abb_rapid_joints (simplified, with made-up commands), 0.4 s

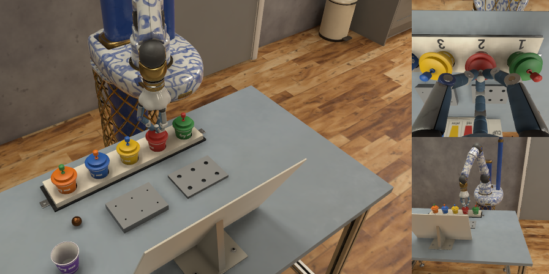R joints 30 18 2 124 -1 38 -89, 383 -175 108, 0 0 -100, 48 88 0, 8, tips 0 -12 145, 11 6 145, -10 5 145. Torso joints 582. Base. Camera 1257 -663 949, -59 46 -66, 59 81 4
MoveAbsJ [30.5,18.0,2.3,123.9,-1.0,37.9,-88.7], v10, fine, tool0;
g_MoveTo 8.0;
Set_thumb [0.0,-11.8,145.4];
Set_index [11.2,6.3,145.4];
Set_middle [-9.8,5.5,145.4];
Set_torso [581.7];
Set_base [0.0,0.0,0.0];

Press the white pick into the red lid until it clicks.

MoveAbsJ [30.5,17.2,2.4,123.7,-1.0,39.0,-88.7], v20, fine, tool0;
g_MoveTo 12.3;
Set_thumb [0.0,8.2,133.4];
Set_index [-14.8,-8.6,126.3];
Set_middle [15.2,-8.5,126.3];
